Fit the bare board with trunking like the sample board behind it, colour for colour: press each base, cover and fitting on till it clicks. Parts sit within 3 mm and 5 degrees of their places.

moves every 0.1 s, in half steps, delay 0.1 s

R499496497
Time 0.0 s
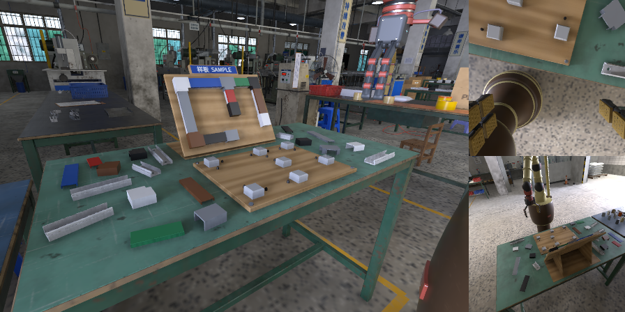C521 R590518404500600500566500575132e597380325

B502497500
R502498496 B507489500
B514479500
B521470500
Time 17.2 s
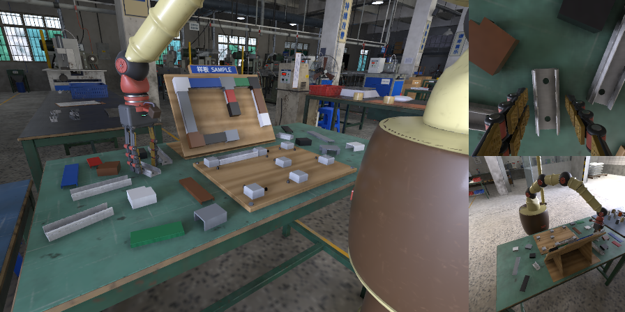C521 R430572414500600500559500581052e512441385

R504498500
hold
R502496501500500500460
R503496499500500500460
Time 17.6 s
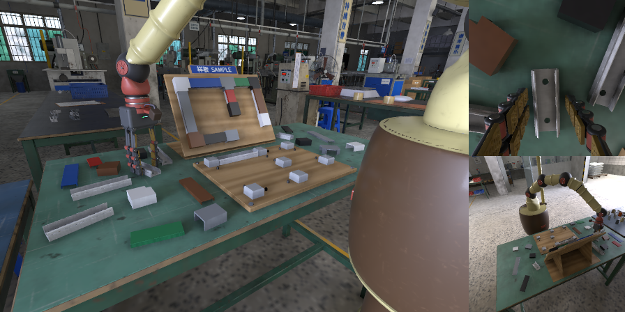C521 R430573414500600500559500581052e511441385

R503496499500500500460
hold
hold
R504496502499500502460
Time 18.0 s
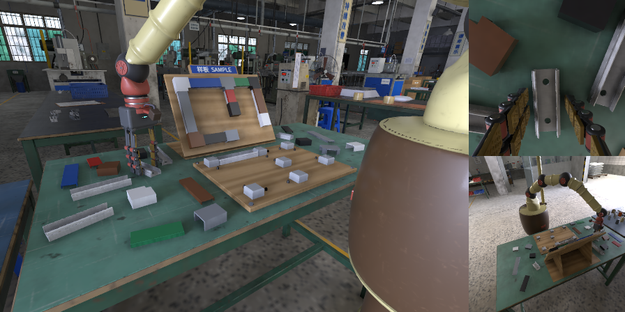C521 R430573414500600500559500581048e511442385

R504496502499500502460
R504496500500500500463
R503496499
hold
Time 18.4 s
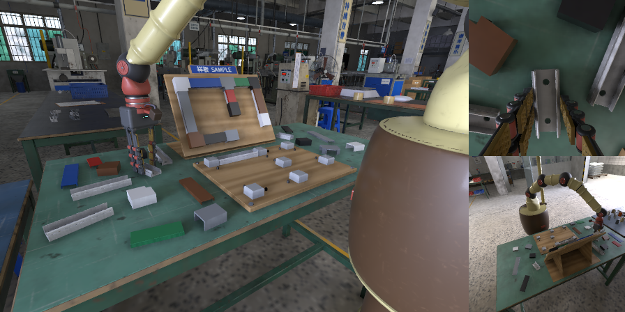C521 R430573414500600500559500581035e511441385

hold
hold
R503482499
R505466498
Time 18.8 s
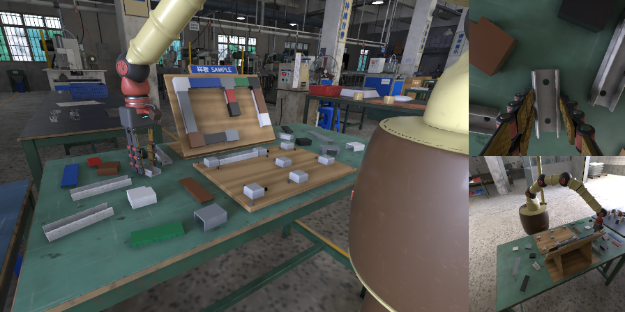C521 R430573414500600500559500581034e511442385

R510436494500498500500
R523420489500494500500
R549430477500484500500
R578460471498476499500
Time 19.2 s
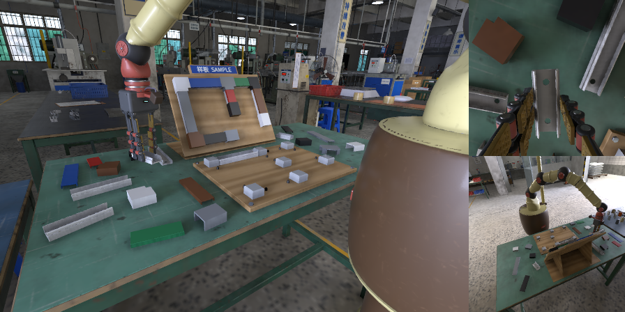C521 R433560412499600500556500583034e515432383

R603484494499470497500
R614492526499464497500
R619498548498462499500
R619498557500464500500
